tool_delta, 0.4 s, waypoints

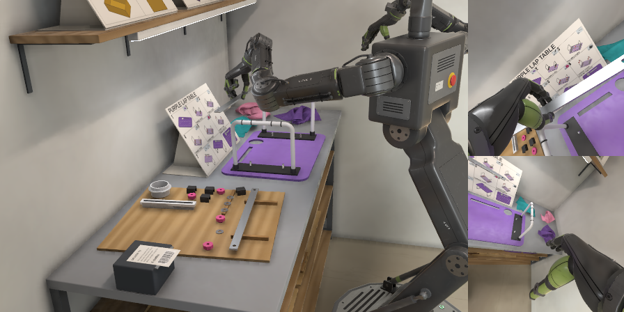R 554 334 1950, 0 100 0, -71 0 70, 96, tips 15 -12 123, 21 106 124, 4 106 125, -13 107 122, -28 104 102. L -5 457 1787, 1 100 1, 92 0 -39, 18, tips 15 -29 124, 24 -63 126, 6 -63 125, -10 -43 56, -22 -42 51. Base. Camera 742, -2 36 93, 100 5 0

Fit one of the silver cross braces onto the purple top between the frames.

R494498501500501500500 L504504498500500500485t502478493i499511497m499512495r500500500l500500500 B473411517
